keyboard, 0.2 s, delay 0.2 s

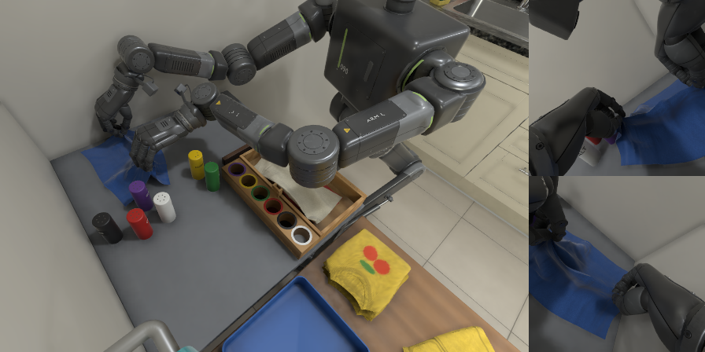R -355 559 577, 0 100 6, -77 4 -63, 0, tips 14 48 121, 17 58 125, 4 55 125, -13 51 122, -28 53 109. L -259 535 453, -40 87 -30, 69 50 52, 0, tips 17 -51 120, 26 -57 126, 3 -54 124, -13 -50 122, -27 -53 110. Base. Camera 608, 6 78 62, 100 -8 0

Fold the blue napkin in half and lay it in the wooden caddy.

R> r7 w1 j1 L> d2 r1 w1 i1
